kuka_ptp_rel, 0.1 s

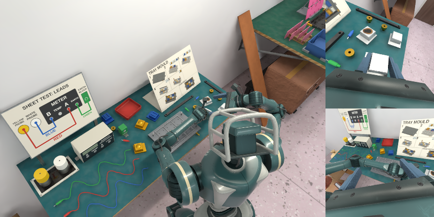R joints 74 48 -27 138 -91 84 34, 356 -96 372, 52 66 -54, 78 -63 -1, 110. L joints 60 -3 -73 73 -139 47 19, 532 -214 68, 44 -65 -63, -83 -56 0, 47. Torso joints 399. Base. Camera -323 498 1362, 58 -26 -77, -37 -93 4

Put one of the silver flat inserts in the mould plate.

L: PTP_REL {A1 0.42, A2 3.22, A3 0.67, A4 3.66, A5 2.23, A6 1.01, A7 -1.31}
L: GRIP(36.9)
